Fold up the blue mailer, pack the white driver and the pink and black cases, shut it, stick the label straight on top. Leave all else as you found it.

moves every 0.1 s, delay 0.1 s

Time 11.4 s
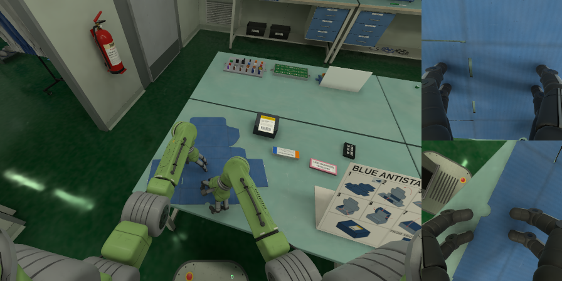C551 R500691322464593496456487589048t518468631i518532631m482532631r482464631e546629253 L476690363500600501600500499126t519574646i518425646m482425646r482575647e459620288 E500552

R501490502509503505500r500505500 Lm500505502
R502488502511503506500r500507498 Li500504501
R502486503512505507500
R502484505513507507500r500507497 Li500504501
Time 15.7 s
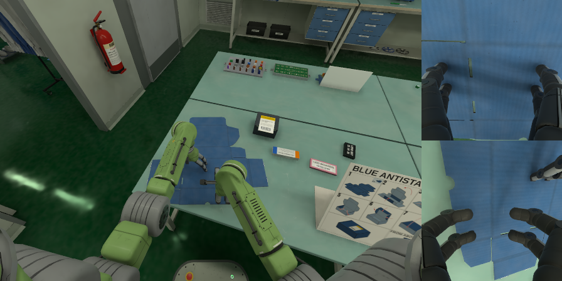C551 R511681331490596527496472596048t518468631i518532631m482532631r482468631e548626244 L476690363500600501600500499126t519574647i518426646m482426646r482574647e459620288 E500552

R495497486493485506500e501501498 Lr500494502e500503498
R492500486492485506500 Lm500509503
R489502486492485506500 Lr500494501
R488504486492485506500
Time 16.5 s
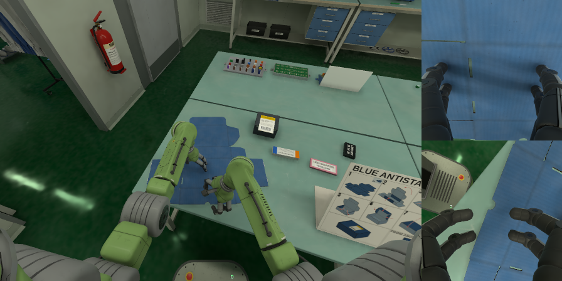C551 R502683319467594499460487591048t518468631i518532631m482532631r482468631e548626246 L476690363500600501600500499126t519574647i518426646m482426646r482574646e459619288 E500552

R495522501497495502500
R498521502 Lr500494503
R500515502500499500500
R500507503
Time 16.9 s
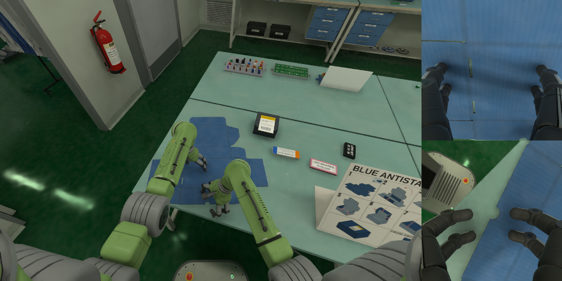C551 R500691318465593494454489588048t518468631i518532631m482532631r482468630e546628250 L476690363500600501600500499126t519574647i518426646m482426646r482574646e459619288 E500552

R500504502
hold
Rr500499502
Lm500510504
Rr500498503
R500503502
R500503505r500498504 Lt500497500
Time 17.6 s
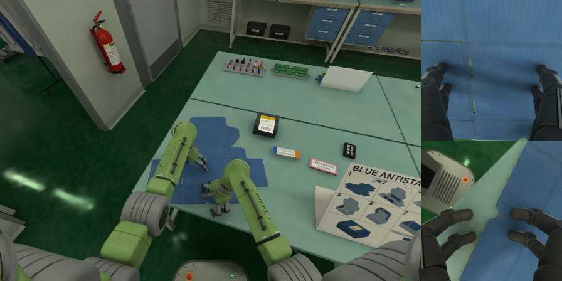C551 R500692319465594494454489588048t518468631i518532631m482532631r482469629e546628251 L476690363500600501600500499126t519574647i518426647m482426647r482574646e459619288 E500552

R501503507r500498504 Lr500494503
R501503507 Lm500510503
R500503507
R500503507
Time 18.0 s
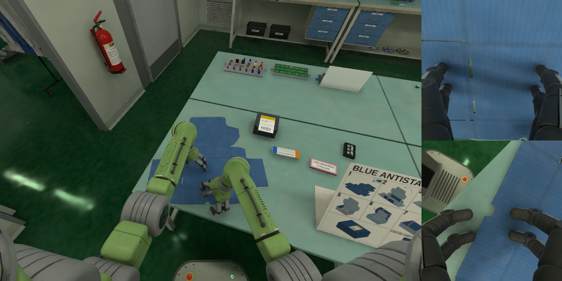C551 R500691321465594494454489588048t518468631i518532631m482532631r482468630e546628253 L476690363500600501600500499126t519573646i518426647m482426647r482574647e459619288 E500552

R500503506 Lt499499501
hold
R501504503r500504502 Lm500509503r500493502
Rr500505502 Lt500499501
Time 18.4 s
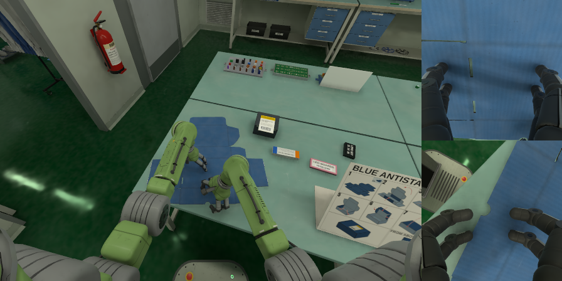C551 R500691323466594494455489588048t518468631i518532631m482532631r482463631e545628255 L476690363500600501600500499126t518573647i518427647m482426647r482574647e459619289 E500552

Rr500506502
R502505501r500507502
R502505499r500508501
R501505499r500508501 Li500504502
R501505500
Rr500506501 Lt500500501
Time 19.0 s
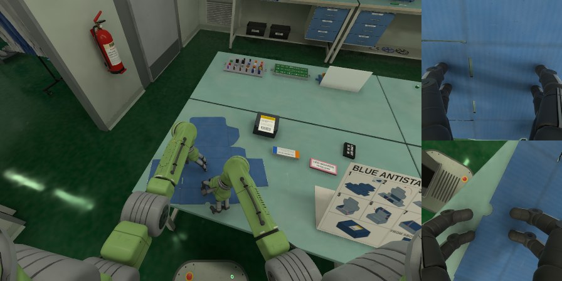C551 R500691322466594494455489588048t518468631i518532631m482532631r482467631e545628254 L476690363500600501600500499126t518573647i518426647m482426647r482574647e459619288 E500552

R500504502
Lt501500500
R500503503 Lt500500499
R500501503
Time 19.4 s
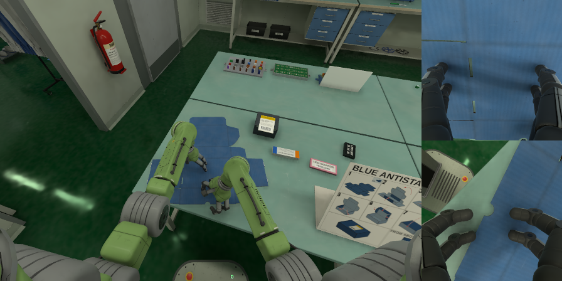C551 R500691322466594494454489588048t518468631i518532631m482532631r482468630e546628254 L476690363500600501600500499126t518573647i518426647m482426647r482574647e459619288 E500552

R500498503501500502500r500504501
R500496503503501503500
R500494503505502504500 Lt500501500
R501492503507502504500
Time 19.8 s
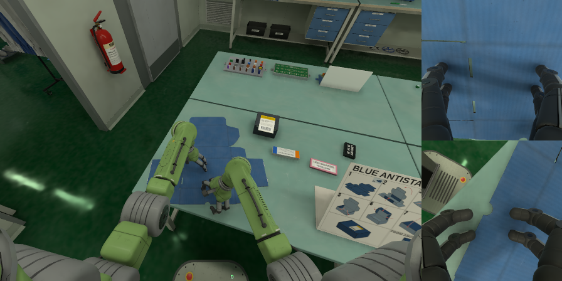C551 R500690322463593497456485589048t518468631i518532631m482532631r482467633e546628250 L476690363500600501600500499126t518574647i518426647m482426647r482574647e459619288 E500552

R500493503506502504500r500505498
R500496502r500506497
Lt501501500i500504501
Rr500506497
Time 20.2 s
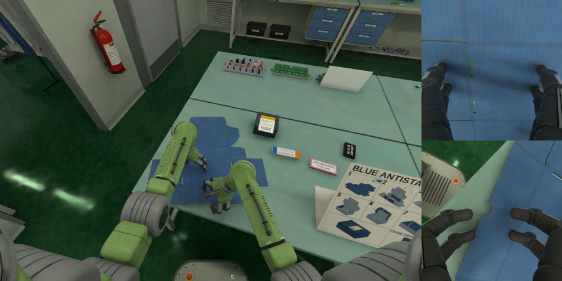C551 R501688322460592503458479588048t518468631i518532631m482532631r482467632e547628247 L476690363500600501600500499126t518574647i518426647m482426647r482574647e459619288 E500552

Rr500506497
R500497503502501501500r500506496
R500495505504501502500 Lm500508503
R501492506507502503500r500507496
R501488506510504505500
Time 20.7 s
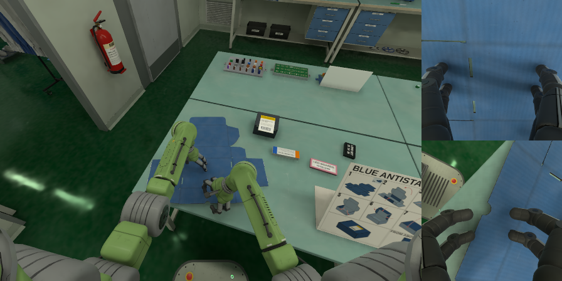C551 R501688322459591505459477588048t518468631i518532631m482532631r482466631e548629246 L476690363500600501600500499126t519574647i518426647m482426647r482574646e459619288 E500552

R501486506512506506500
R501484507513508506500r500510496
R501483510513510504500 Lt500500499
R500482513513511500500r500512496 Lt499500499
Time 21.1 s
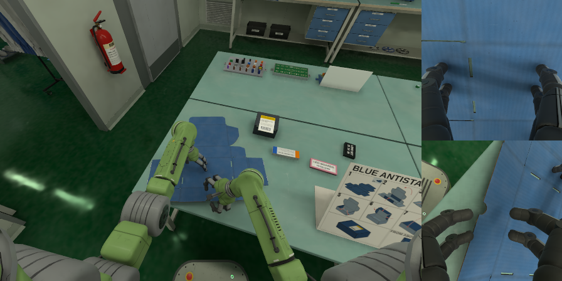C551 R501683324453586522469461587048t518468631i518532631m482532631r482464631e550629236 L476690363500600501600500500126t519574647i518426647m482426647r482574646e459619288 E500552

R499484516511512496500
R498486519507513493500r500512497 Li500503502
R497489521503512493500r500512498
R497494520500510493500 Lr500493503
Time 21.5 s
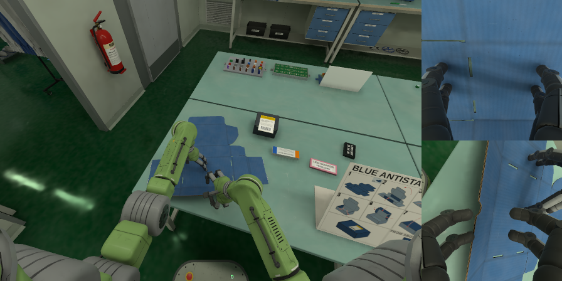C551 R502677330463584541481450585048t518468631i518532631m482532631r482466629e552628233 L476690363500600501600500500126t518574646i518426647m482426647r482574646e459619289 E500552

R497499518498508494500
R497501516497507494500r500506501 Lt500500501i500504501
R505502518496509494500r500504502
R518505521495513493500r500502502
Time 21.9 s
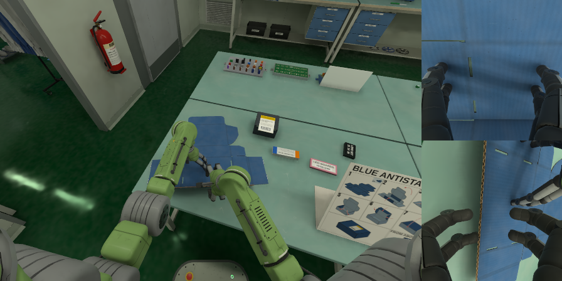C551 R502676336477588542488454588048t518468631i518532631m482532631r482473628e550628241 L476690363500600501600500500126t518575646i518426647m482426647r482575647e459619288 E500552

R524507525492513492500r500501502
R520505527490511493500 Li500503501m500507503r500492503
R512504527492508495500r500502500 Lt500499501
R506506525
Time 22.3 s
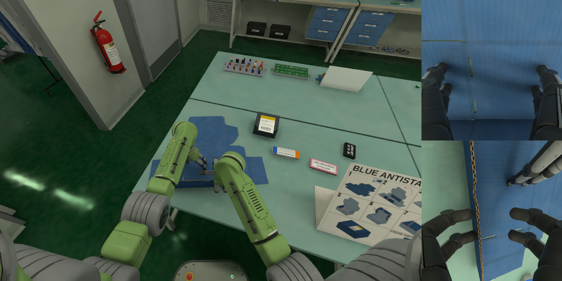C551 R510679345492594534499466594048t518468631i518532631m482532631r482469632e545626253 L476690363500600501600500500126t518575647i518426647m482427647r482575647e459619288 E500552

R502508521499501499500
R501510518r500504498 Lt500498500r500492502
R501505508r500505498
R501494491 Lm500507502r500492502
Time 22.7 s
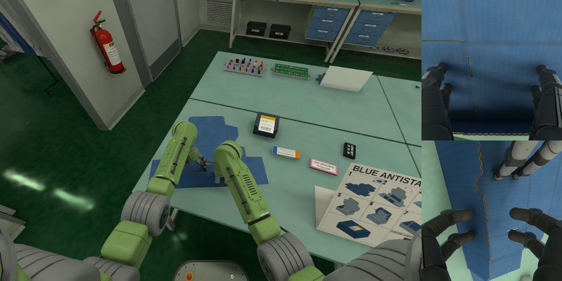C551 R511682353495595530502470595048t518468631i518532631m482532631r482467631e541626262 L477690363500600501600500500126t518574647i518426647m482426647r482574647e459619288 E500552

R501489475 Li500503501m500507502
R500492466
R500500464r500502500 Li500503501
R500509467r500501500 Lr500492503
